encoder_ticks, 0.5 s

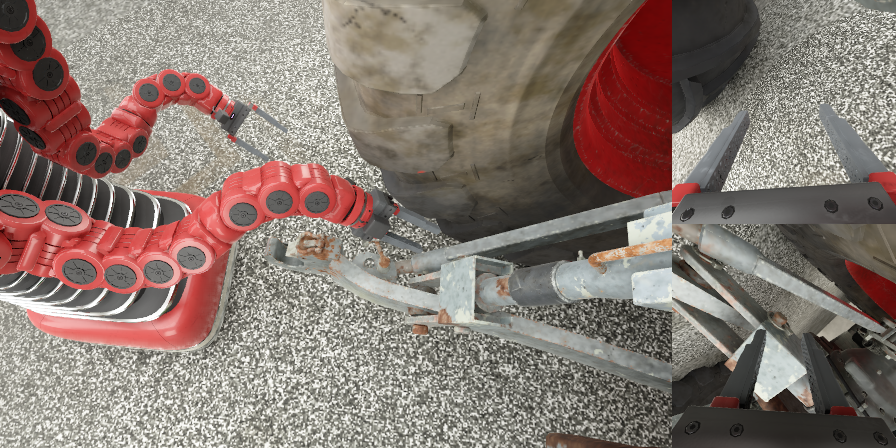R joints -49 12 24 19 5 -24 95, 787 -12 591, 83 -9 -55, 50 53 68, 40. L joints 73 -6 2 28 59 -31 64, 413 313 360, 78 -23 -58, -54 -72 -43, 80. Torso joints 327. Camera 687 -284 1324, -8 36 -93, 99 10 -5
1493,2184,2319,2262,2100,1779,3130,40,2880,1982,2072,2371,2715,1699,2776,80,327

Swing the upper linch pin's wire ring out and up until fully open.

1457,2225,2301,2175,2033,1859,3089,40,2880,1982,2072,2371,2715,1699,2776,80,327
